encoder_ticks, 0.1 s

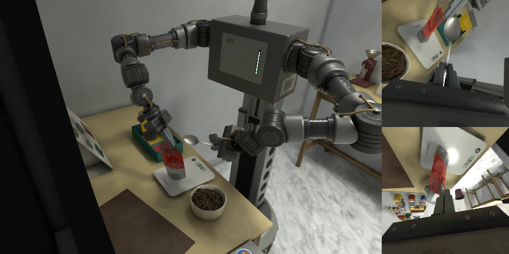R joints 85 25 -95 96 -55 17 54, 491 -30 192, -20 55 -81, -94 -35 -1, 0. L joints 83 50 -97 117 -40 22 -72, 421 126 225, -19 -76 -63, -72 -33 62, 9. Torso joints 804. Base. Camera 1058 604 808, -61 -58 -54, -70 72 3
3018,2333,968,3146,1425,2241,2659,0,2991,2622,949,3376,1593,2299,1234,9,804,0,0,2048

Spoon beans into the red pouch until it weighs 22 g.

3001,2336,963,3147,1432,2227,2649,0,2991,2622,949,3377,1594,2299,1234,0,804,0,0,2048
